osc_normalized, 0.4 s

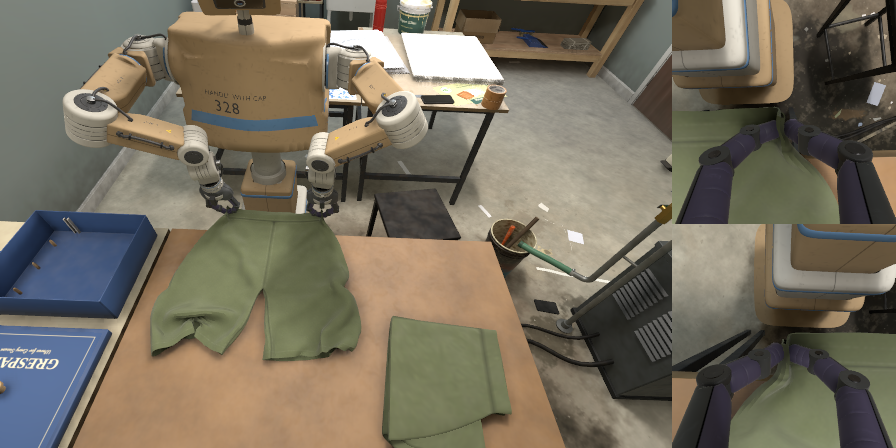R 215 -101 843, -24 0 -97, 0 100 0, 0, tips 0 -7 144, 0 9 144. L 214 207 843, -24 0 -97, -1 100 0, 0, tips 0 7 143, 0 -9 143. Base. Camera 936 232 1630, -66 2 -75, -2 100 4

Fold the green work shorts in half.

[-0.170, -0.001, -0.010, -0.001, 0.190, 0.000, 1.00, 0.000, 0.000, 0.000, 0.000, 0.000, 0.000, -0.169, -0.003, -0.014, -0.002, 0.179, 0.002, 1.00, 0.000, 0.000, 0.000, 0.000, 0.000, 0.000, 0.000, 0.000, 0.000]
